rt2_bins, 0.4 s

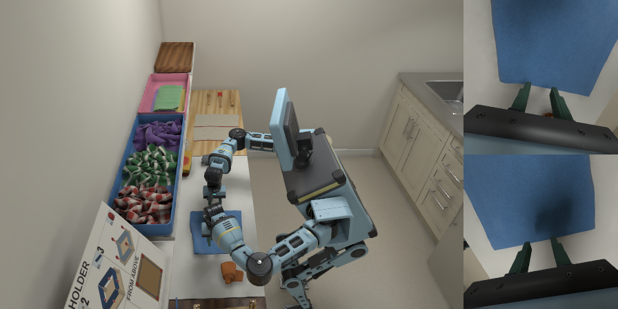R 524 -73 64, -1 1 -100, 100 -2 -1, 39. L 528 157 62, -1 -1 -100, -100 1 1, 38. Base. Camera 520 1128 1348, -5 -78 -62, -100 5 2

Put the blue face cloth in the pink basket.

0 128 128 115 128 128 128 165 125 127 115 128 128 128 166 128 128 128
